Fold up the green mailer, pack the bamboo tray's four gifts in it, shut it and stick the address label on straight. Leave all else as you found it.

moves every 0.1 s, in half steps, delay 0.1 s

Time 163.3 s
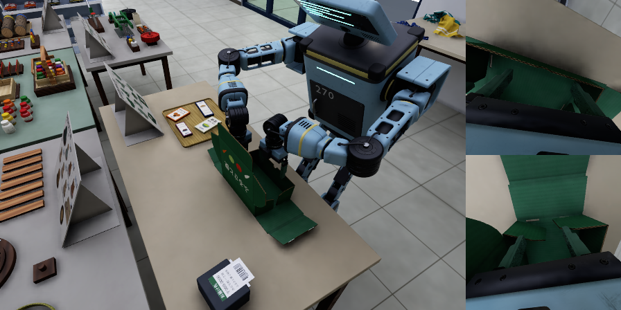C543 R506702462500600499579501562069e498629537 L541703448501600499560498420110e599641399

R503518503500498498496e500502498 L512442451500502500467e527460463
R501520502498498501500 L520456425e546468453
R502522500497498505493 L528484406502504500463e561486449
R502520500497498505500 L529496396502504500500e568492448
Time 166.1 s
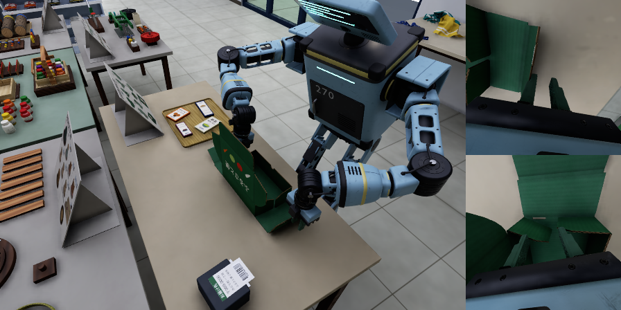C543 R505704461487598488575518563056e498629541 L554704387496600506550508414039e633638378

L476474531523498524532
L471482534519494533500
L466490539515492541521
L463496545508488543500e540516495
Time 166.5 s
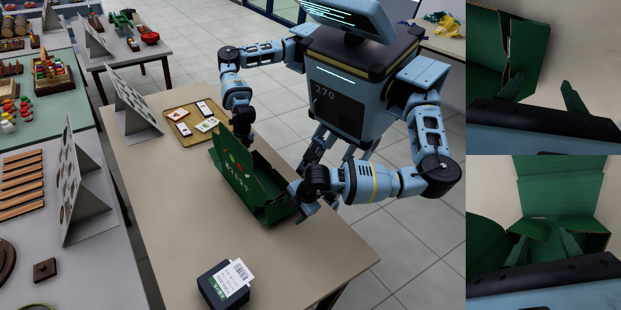C543 R505704461487598488575517564056e498629541 L549700395472594519548531418083e641641377

L460502548501486541500
L461504552496486536500
L461506552491488531488
L464506549487490522500
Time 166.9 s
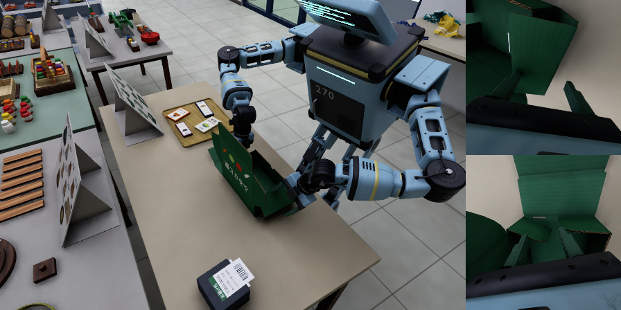C543 R505704461487598488575518564056e498629541 L540700405445583512546542422080e644645378

L469508544486492515478
L473512537485494511500
L476518531482494506487
L485528519472496497500
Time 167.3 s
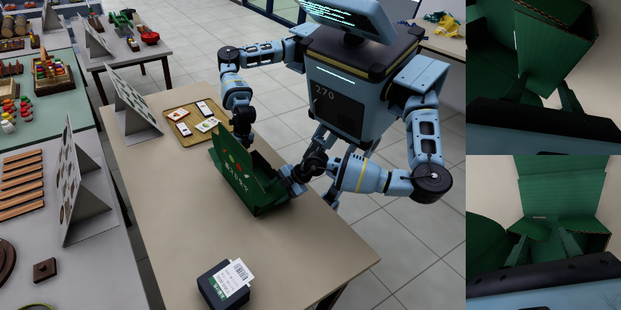C543 R505704461487598488575518564056e498629541 L534702414438578499547537419046e638651381

L495542505462498487478e450512519
L503546488458498480500e446502520
L507546489460500476500
L505534489474500481500
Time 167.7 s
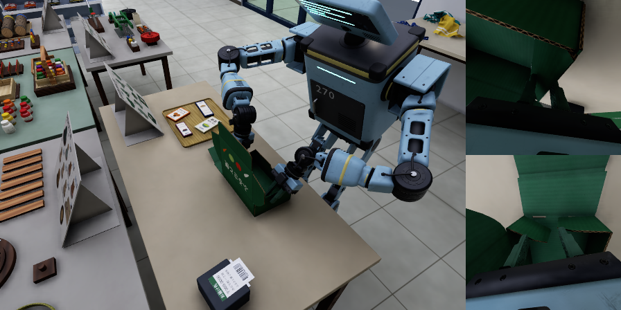C543 R505704461487598488575518563056e498628541 L534709414447581475550506414025e627653385

hold
hold
hold
L502514490499502496496
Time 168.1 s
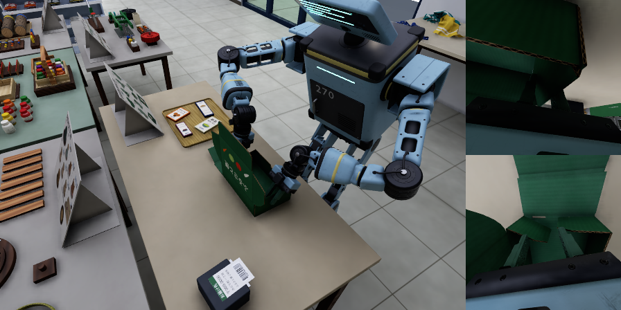C543 R505704462487598488575518564056e498629541 L534710414449581472550501413025e625653386

L500520490
L500520490499500498496
L500520490499500498500
L500526490499500496496
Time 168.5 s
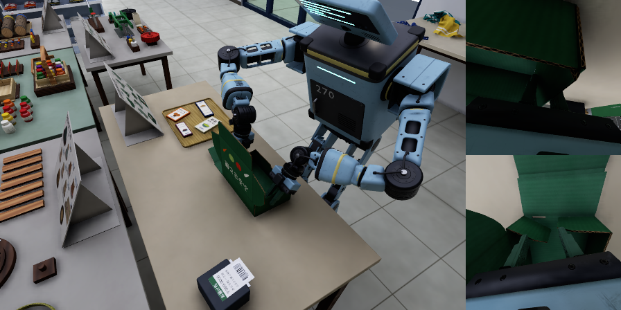C543 R505704462487598488575518564056e498629541 L534711413448581472548501412022e626653386

L502534490
L502540492501500496496
L502540492501500496500
L502530492495500495496
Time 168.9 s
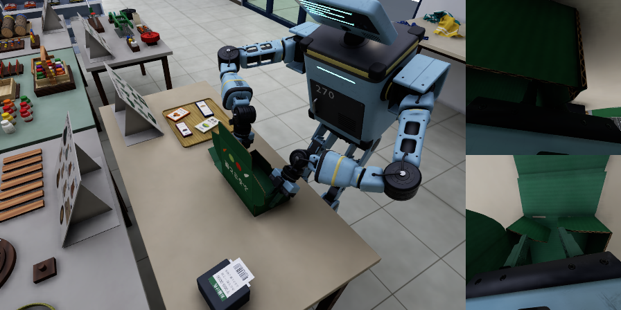C543 R505704462487598488575518564056e498629541 L534714413449581472548501412019e626655387

L504530493492500492505
L504528493490500491505
L504530493488500491500
L502530492486500490500
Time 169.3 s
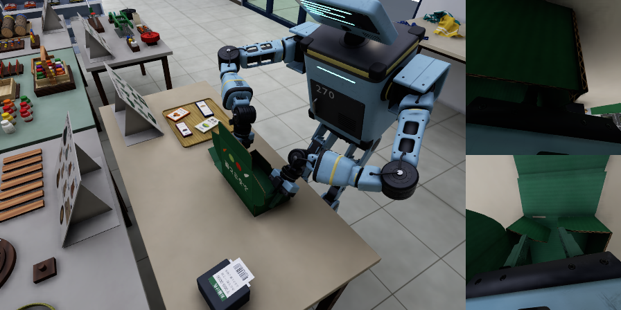C543 R505704462487598488575518564056e498629541 L534715412452581468548494413017e624655388

L502530492486500490500
hold
L501528496493498494500
L501522494487498493500e482500508
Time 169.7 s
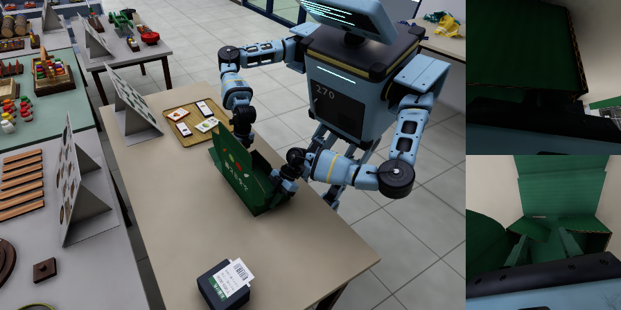C543 R505704462487598488575518564056e498629541 L535715412454581463548488413017e622655388

L504514491482500490510
L504512491482500490500
L502512490483498492500
hold
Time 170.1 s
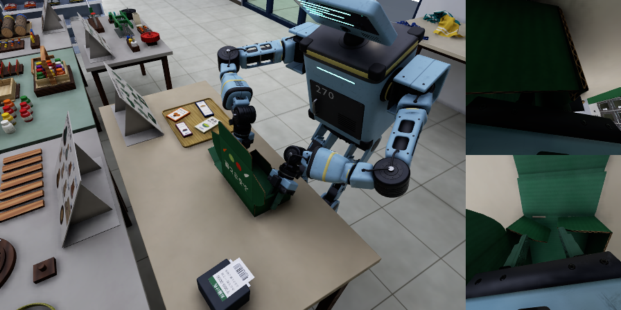C543 R505704462487598488575518564056e498629541 L535715411459580456546477414028e618653389

hold
L501512494496498499496
hold
L501512494496498499496
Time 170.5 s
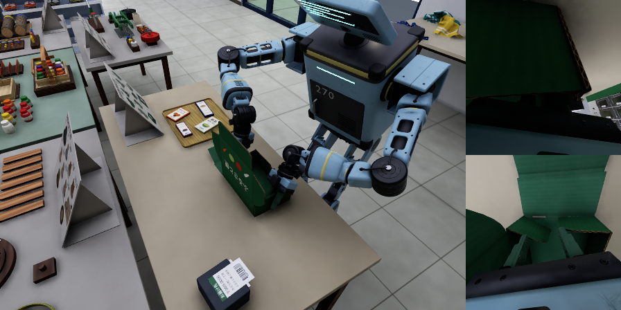C543 R505704462487598488575518564056e498629541 L535715411460580455546475415024e618653390

hold
hold
hold
L501516494498498501496
L501520494
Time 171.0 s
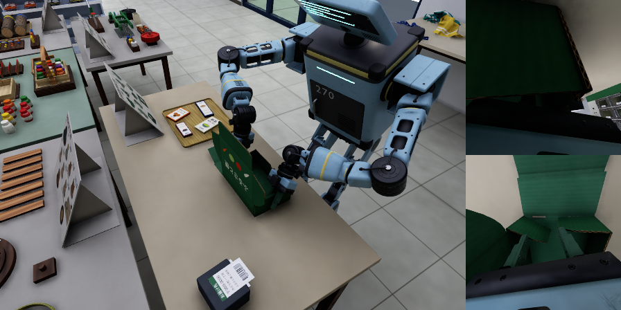C543 R505704462487598488575518564056e498629541 L535715411460580455546475415023e618653390

L502524492496498499500
L502528492
hold
L502530492496498499510
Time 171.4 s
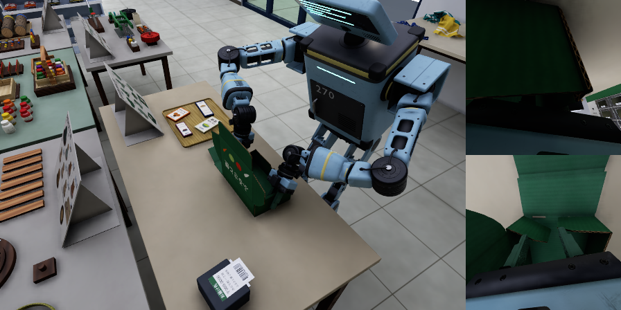C543 R505704462487598488575518563056e498629541 L535715411459580455547476415022e618653390

L502530492496500499505
L502530492
hold
L502528492496498501500
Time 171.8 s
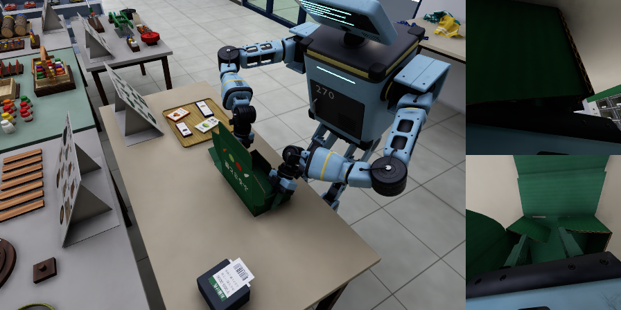C543 R505704462487598488575518563056e498629541 L535715411460580455546475415028e618654390

hold
L499526494
L499516494
L499508494
L500506492
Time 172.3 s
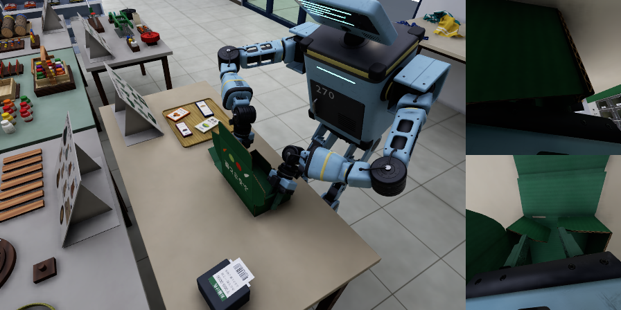C543 R505704462487598488575518564056e498629541 L536715411461581455546475415028e617654390

hold
hold
hold
L502508492496498499492
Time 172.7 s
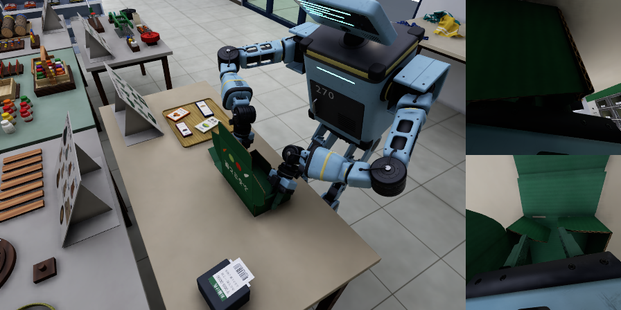C543 R505704462487598488575518564056e498629541 L535715411460580454547475415028e617654390

L502508492494500499500
L502508492494500499500
hold
L502512492494498499495
L502516492
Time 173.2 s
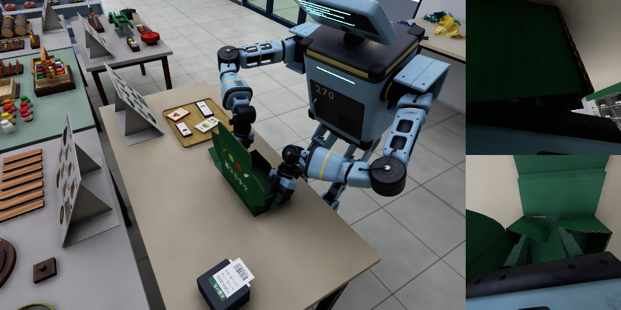C543 R505704462487598488575518564056e498629541 L536715411460579454546474415024e617654390

L502522492
L502526492
hold
L502526490494498499510
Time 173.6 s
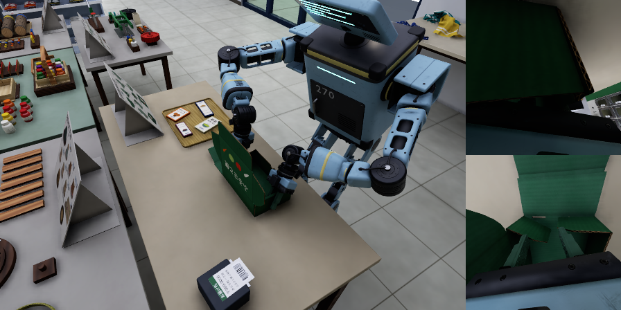C543 R505704462487598488575518563056e498629541 L535715411460579454546474415024e617654390

L502528490494498499503
L502528492
hold
hold
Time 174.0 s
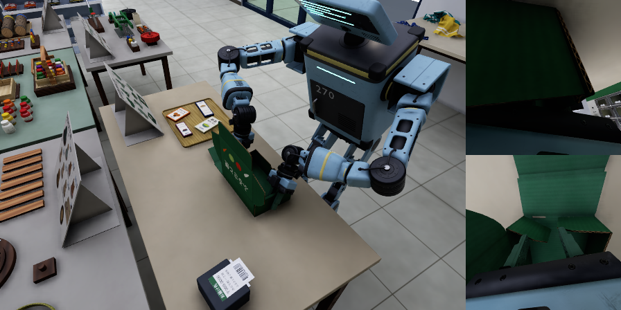C543 R505704462487598488575518563056e498629541 L536715410462580454546473415027e617654391

hold
hold
L500516492
L500508492e498498500
L500506492
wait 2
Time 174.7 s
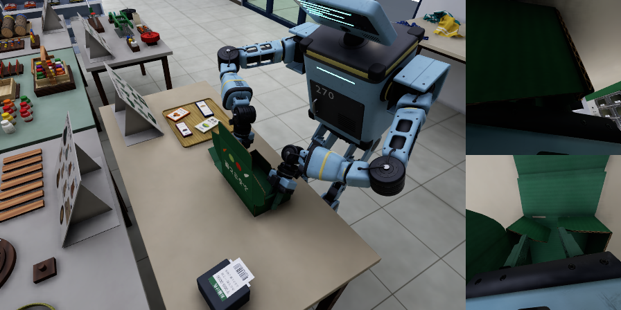C543 R505704462487598488575518563056e498629541 L536715410462580453546473416027e616653390

L502508492494498501493
L502506490492500498500
hold
L502508490
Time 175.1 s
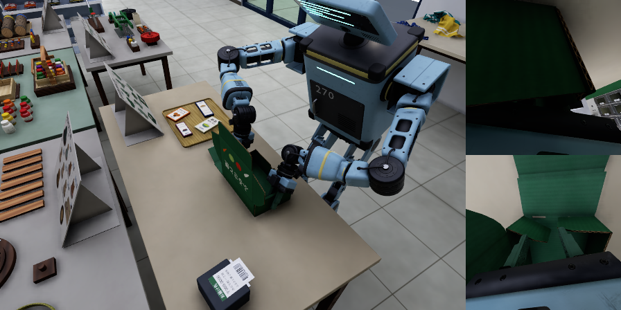C543 R505704462487598488575518564056e498629541 L536715410461579452546471416026e616653390

L502512490494498499493
L502516490494498499504
L502520490
L502524490
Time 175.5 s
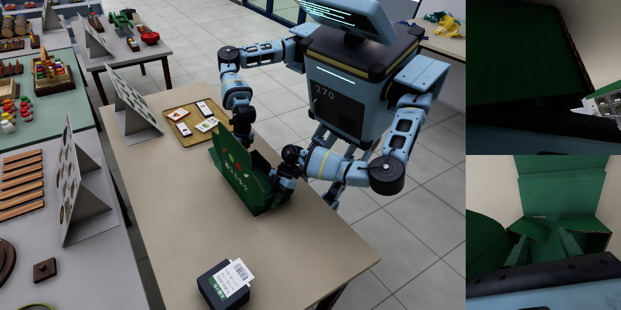C543 R505704462487598488575518563056e498629541 L536715410461579452546472416025e616653391

L502526490
L502526490494498499510
L502528490
L502528490
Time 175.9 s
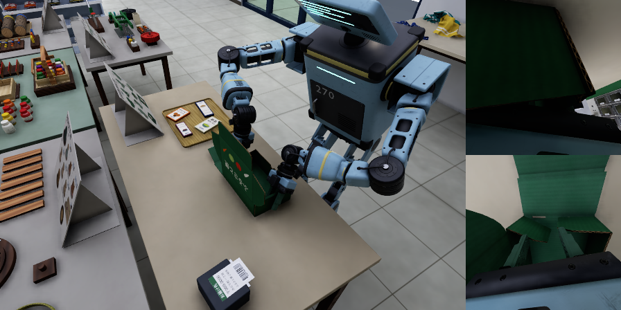C543 R505704462487598488575518563056e498629541 L536715410462579452546471416035e616653391

hold
hold
L500526492495498503492
L500524492
L500516490
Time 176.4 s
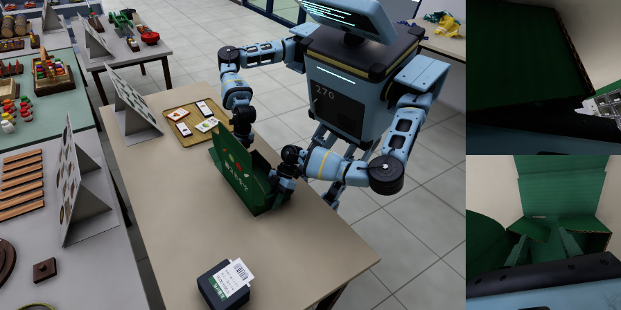C543 R505704462487598488575518563056e498629541 L536715410462579452546471416028e616653391

L500506490
L500506490
L500506490
hold
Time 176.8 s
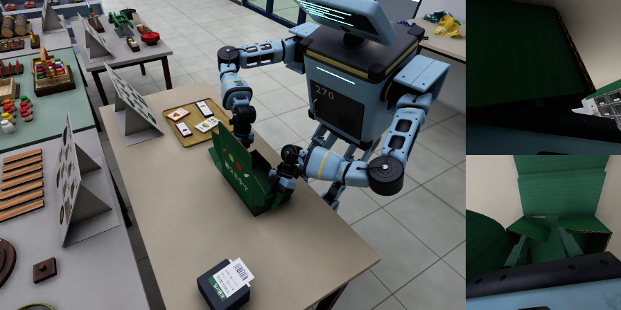C543 R505704462487598488575518563056e498629541 L536715410462579452546471416028e616653391

hold
L499512494
L497514495498500500500
L497518497500500500500
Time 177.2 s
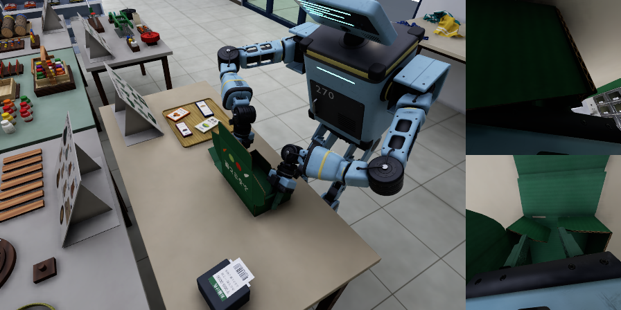C543 R505704462487598488575518564056e498629541 L536715410462579451546470416028e616654391

L494520499500500500503
L495522497
L495524497498500500506
L495528497
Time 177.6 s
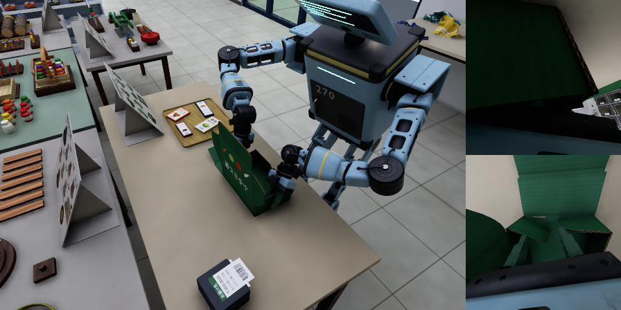C543 R505704462487598488575518564056e498629541 L535715411462579452546471416029e616654391

L495530497
L497530495498498500500
L497526493
hold
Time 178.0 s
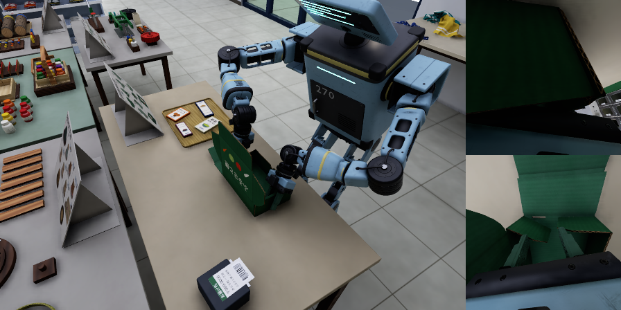C543 R505704462487598488575518563056e498629541 L535716411462580453545471415035e616654391

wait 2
R500518502503500495500 L498518491499498504497
R501518502506500493503 L500512492
R501516502508502492503 L502508490501498506496
R503518503509502490500 L504502491501500506490e512496491
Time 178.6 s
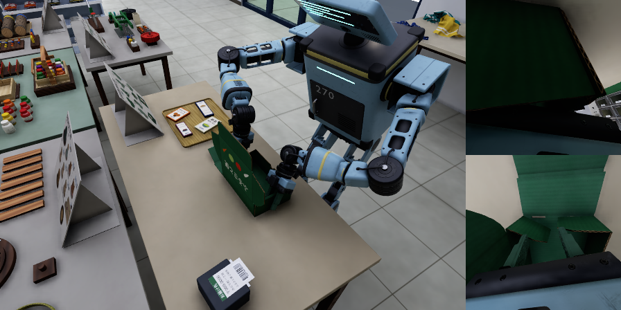C543 R505703462489599490576515564058e498629540 L535716411462580453546473416033e616654391

R501518502 L504502491499502504490
L502506492497502503493
hold
hold
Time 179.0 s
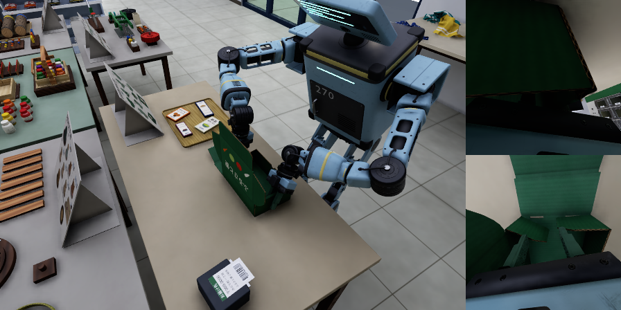C543 R506703462492599492576512563058e498629540 L535715411461580455547475415023e617653390

hold
hold
hold
L504508493
hold
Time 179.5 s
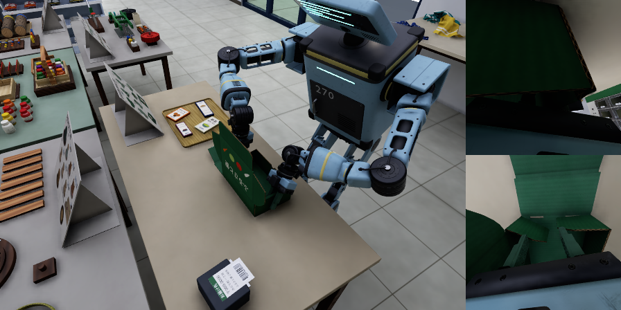C543 R506703462492599492576512563058e498629540 L535715411460580455547475415023e617653390

hold
L504512493
L504514493
R500518502 L504518493
L504522493
L504526493
L504528493
L504530493
hold
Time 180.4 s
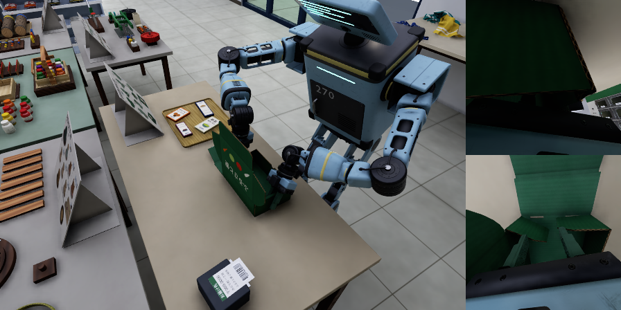C543 R506703462492599492576512563058e498629540 L535715411460580455547475415023e617654390

hold
hold
hold
L506530491494500499510
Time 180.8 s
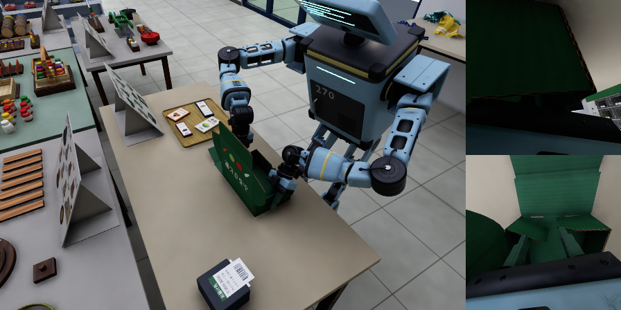C543 R506703462492599492576512563058e498629540 L535715410460580455547475415023e617654390

L506530491490500498504
hold
hold
L504526493496500501500
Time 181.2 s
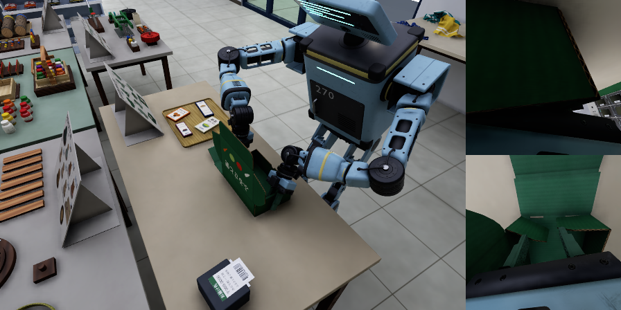C543 R506703462492599492576512563057e498629540 L535716410462579453546472416027e616654391

L504528493
hold
hold
hold
L501520496510498511497
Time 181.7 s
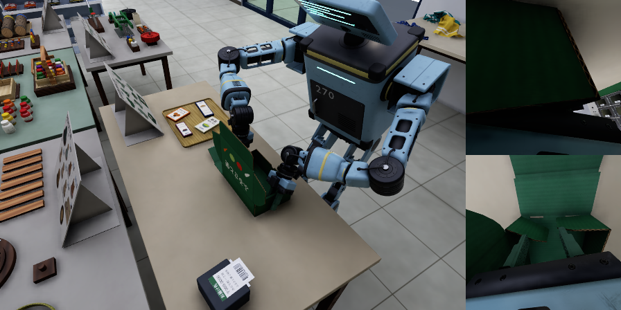C543 R506703462492599492576512563057e498629540 L535716410462580453546472416027e616654391

R500516502 L498512501524498518506
R500512500 L497504505530500521500e544504478
R500502502502502499494 L497498505528502521500
R495474513503518497500 L498498501519502515500
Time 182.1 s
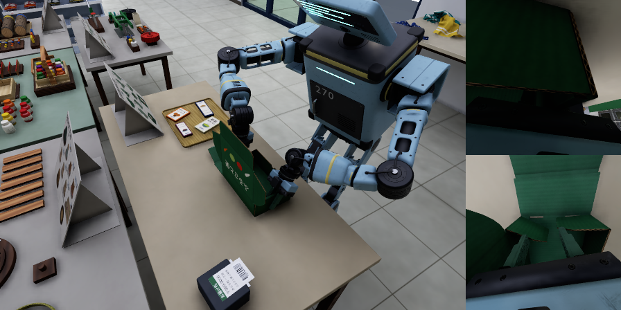C543 R506703462492599492577511563054e498629540 L534715412452582469549496413023e624655387

R487446528501536496483 L500502498507502506477
R476456548501558496500e493472546
R472486565501576494485e494486558
R471498571499582494500e495496563
